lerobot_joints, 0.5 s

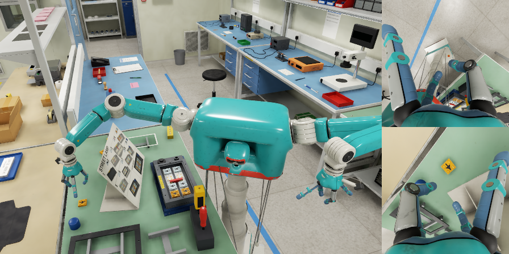R joints 62 102 -91 70 -64 68 34, 327 -719 160, -1 -1 -100, -53 85 0, 48, tips 0 -31 123, 95 0 110, 0 31 123, -92 0 112. L joints 109 98 -92 134 -66 86 74, 301 339 311, -1 0 -100, 94 34 -1, 22, tips 0 18 123, 95 0 110, 0 -18 124, -96 0 108. Torso joints 530. Base. Camera 1118 85 1071, -81 -24 -53, -27 96 -3
{"right_j1.pos": 62.1, "right_j2.pos": 101.6, "right_j3.pos": -91.2, "right_j4.pos": 69.8, "right_j5.pos": -64.5, "right_j6.pos": 67.9, "right_j7.pos": 33.7, "right_grip.pos": 38, "right_thumb_x.pos": 0.0, "right_thumb_y.pos": -30.6, "right_thumb_z.pos": 122.7, "right_index_x.pos": 94.9, "right_index_y.pos": 0.0, "right_index_z.pos": 109.8, "right_middle_x.pos": 0.0, "right_middle_y.pos": 30.6, "right_middle_z.pos": 123.1, "right_ring_x.pos": -92.1, "right_ring_y.pos": 0.0, "right_ring_z.pos": 112.1, "left_j1.pos": 109.1, "left_j2.pos": 98.4, "left_j3.pos": -92.3, "left_j4.pos": 134.1, "left_j5.pos": -66.0, "left_j6.pos": 85.9, "left_j7.pos": 74.4, "left_grip.pos": 17, "left_thumb_x.pos": 0.0, "left_thumb_y.pos": 17.5, "left_thumb_z.pos": 123.3, "left_index_x.pos": 94.7, "left_index_y.pos": 0.0, "left_index_z.pos": 109.9, "left_middle_x.pos": 0.0, "left_middle_y.pos": -17.9, "left_middle_z.pos": 123.6, "left_ring_x.pos": -96.4, "left_ring_y.pos": 0.0, "left_ring_z.pos": 108.3, "t1.pos": 529.9, "forward.pos": 0.0, "left.pos": 0.0, "turn_left.pos": 0.0}

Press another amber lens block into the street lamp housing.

{"right_j1.pos": 57.5, "right_j2.pos": 101.5, "right_j3.pos": -92.6, "right_j4.pos": 67.5, "right_j5.pos": -60.6, "right_j6.pos": 63.9, "right_j7.pos": 29.0, "right_grip.pos": 38, "right_thumb_x.pos": 0.0, "right_thumb_y.pos": -30.7, "right_thumb_z.pos": 122.7, "right_index_x.pos": 96.5, "right_index_y.pos": 0.0, "right_index_z.pos": 108.2, "right_middle_x.pos": 0.0, "right_middle_y.pos": 30.7, "right_middle_z.pos": 123.0, "right_ring_x.pos": -95.9, "right_ring_y.pos": 0.0, "right_ring_z.pos": 108.3, "left_j1.pos": 109.1, "left_j2.pos": 98.5, "left_j3.pos": -92.3, "left_j4.pos": 134.1, "left_j5.pos": -66.0, "left_j6.pos": 85.9, "left_j7.pos": 74.4, "left_grip.pos": 18, "left_thumb_x.pos": 0.0, "left_thumb_y.pos": 16.8, "left_thumb_z.pos": 123.3, "left_index_x.pos": 96.8, "left_index_y.pos": 0.0, "left_index_z.pos": 107.9, "left_middle_x.pos": 0.0, "left_middle_y.pos": -18.0, "left_middle_z.pos": 123.7, "left_ring_x.pos": -95.9, "left_ring_y.pos": 0.0, "left_ring_z.pos": 108.9, "t1.pos": 529.9, "forward.pos": 0.1, "left.pos": 0.0, "turn_left.pos": 0.0}
